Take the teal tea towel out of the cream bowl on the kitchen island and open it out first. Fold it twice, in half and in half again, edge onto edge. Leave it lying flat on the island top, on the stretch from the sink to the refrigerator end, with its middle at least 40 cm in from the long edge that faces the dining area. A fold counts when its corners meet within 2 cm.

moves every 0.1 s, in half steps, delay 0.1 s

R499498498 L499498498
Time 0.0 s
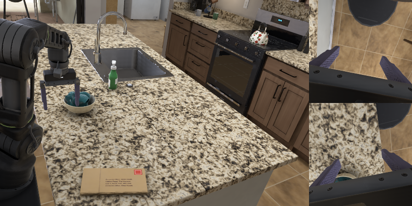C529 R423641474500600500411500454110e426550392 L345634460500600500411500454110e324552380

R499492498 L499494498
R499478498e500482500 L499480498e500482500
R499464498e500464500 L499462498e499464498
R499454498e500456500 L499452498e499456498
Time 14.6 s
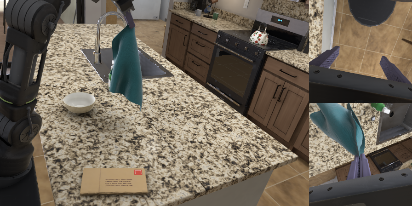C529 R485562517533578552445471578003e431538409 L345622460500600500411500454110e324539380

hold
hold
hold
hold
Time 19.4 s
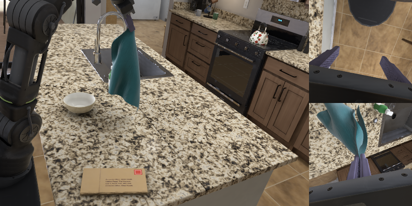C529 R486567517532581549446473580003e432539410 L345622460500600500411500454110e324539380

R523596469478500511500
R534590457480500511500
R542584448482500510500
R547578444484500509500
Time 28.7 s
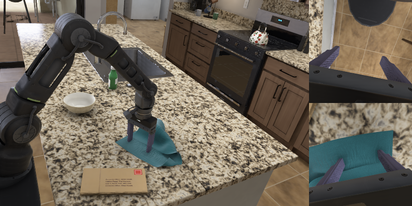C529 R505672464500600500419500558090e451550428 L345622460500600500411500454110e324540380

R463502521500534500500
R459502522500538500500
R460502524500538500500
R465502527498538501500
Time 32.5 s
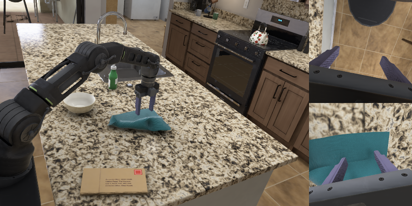C529 R509666522500600500576500565068e456578458 L345622460500600500411500454110e324539380

R509490495500464500500
R508490493500464500500
R508492493500464500500
R510490492500462500500
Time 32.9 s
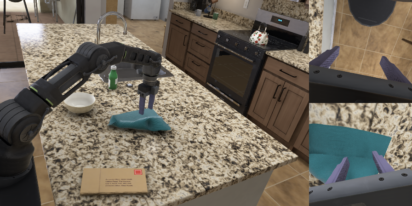C529 R511664521500600500555500583064e457578457 L345622461500600500411500454110e324539380

R510492492500462500500
R510492492500464500500
R509492495500464500500
R511490494500464500500
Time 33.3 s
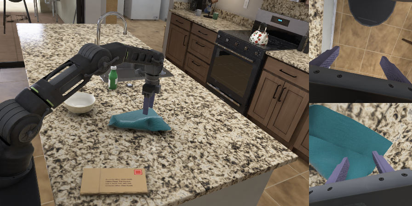C529 R513662520500600500530500596064e459579457 L345622461500600500411500454110e324539380

R510492492500464500500
R508492493500462500500
R508490493500462500500
R510490492500464500500
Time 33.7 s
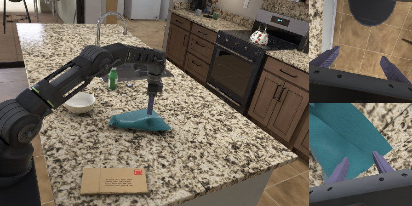C529 R515661520500600499501501600064e460580456 L345622461500600500411500454110e324539380

R510492492500464500500
R510492492500464500500
R510490492500464500500
R511490494502462499500
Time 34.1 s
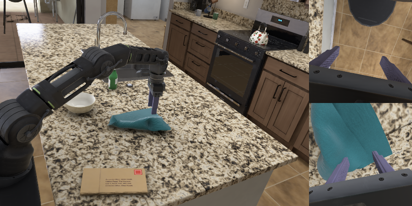C529 R518659519500600499473501596064e462581456 L345622461500600500411500454110e324539380

R509492495502462499500
R508492493500464500500
R508494493500472500500
R504494494500480500500
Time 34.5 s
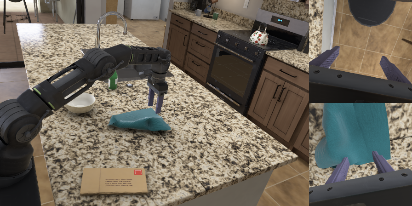C529 R520658518500600500448500585064e463582455 L345622461500600500411500454110e324539380

R501496496500490500500
hold
R499498498500500500500
hold
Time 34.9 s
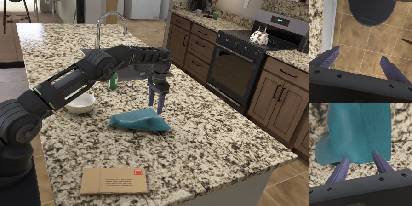C529 R521658518500600500442500582064e464583455 L345622461500600500411500454110e324539380

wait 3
R499496496
hold
hold
R499498496
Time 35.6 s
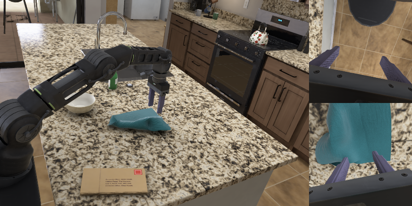C529 R521658517500600500442500582064e464583455 L345622461500600500411500454110e324539380

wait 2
R496520499
R492542503499500498500
R491552505
R493548504497498499500
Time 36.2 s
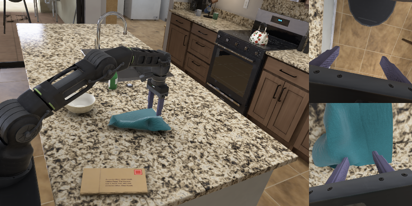C529 R520663518501600499442501582064e464584455 L345622460500600500411500454110e324539380

R496538499
R497524499
R499512496
R499506496
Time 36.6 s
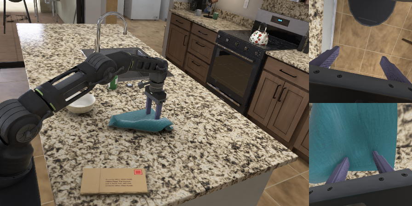C529 R519671519501600498441502581063e464587457 L345622461500600500411500454110e324539380

hold
R501502496500500500487
R502502493
R505502490503500501483
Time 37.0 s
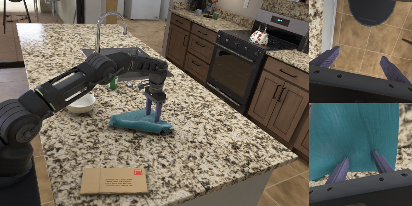C529 R519672519502600498441503581063e464587457 L345622460500600500411500454110e324539380

R506502487
R505502490
R501502496500500500500
R499502496500500500497
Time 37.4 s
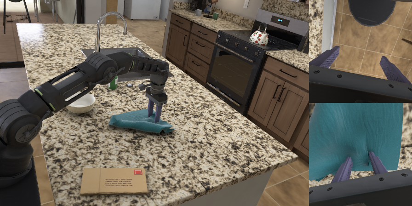C529 R521672517501600498442502581047e465586456 L345622460500600500411500454110e324539380

hold
R497502499
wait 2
R499498496511500509500
R499494496523500518497
